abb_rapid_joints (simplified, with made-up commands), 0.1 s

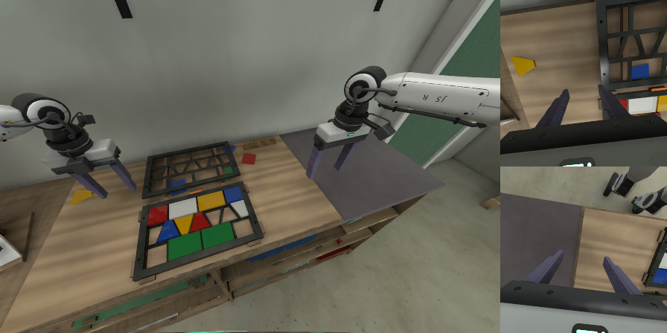R joints 103 42 -106 89 -80 83 -153, 512 -237 113, 0 0 -100, -31 95 0, 96. L joints 107 67 -114 96 -84 81 46, 456 405 83, 0 0 -100, 33 -94 0, 70. Torso joints 381. Base. Head 0 46. Camera 151 0 502, 70 0 -72, 0 -100 0
T_ROB_R: MoveAbsJ [102.7,42.3,-105.7,89.3,-80.3,83.0,-153.0], v10, fine, tool0;
T_ROB_R: g_MoveTo 95.7;
T_ROB_L: MoveAbsJ [107.0,67.5,-114.3,95.8,-84.2,80.9,46.1], v10, fine, tool0;
T_ROB_L: g_MoveTo 69.7;
Set_torso [381.4];
Set_base [0.0,0.0,0.0];
Set_head [-0.1,45.9];

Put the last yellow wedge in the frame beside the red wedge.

T_ROB_L: MoveAbsJ [105.8,69.2,-113.3,87.0,-83.8,81.9,36.2], v400, fine, tool0;
